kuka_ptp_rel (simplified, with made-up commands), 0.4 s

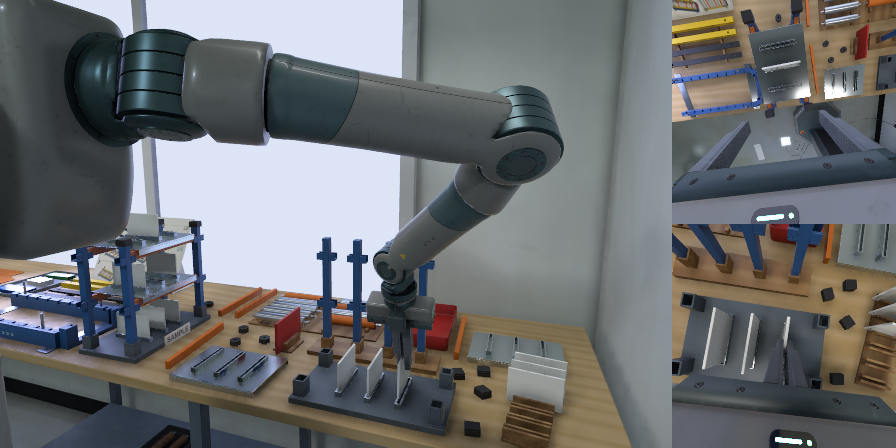R joints 77 68 -123 111 -140 42 71, 515 -439 892, 34 0 -94, 0 -100 0, 4. L joints -28 133 31 117 -58 70 -137, 497 342 1310, 0 0 -100, 0 -100 0, 128. Torso joints 899. Base. Camera -381 -622 1342, 92 35 -17, 35 -94 0

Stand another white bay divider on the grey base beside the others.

R: PTP_REL {A1 -1.01, A2 -0.92, A3 0.25, A4 -1.14, A5 -0.09, A6 -0.03, A7 0.65}
R: GRIP(0.5)
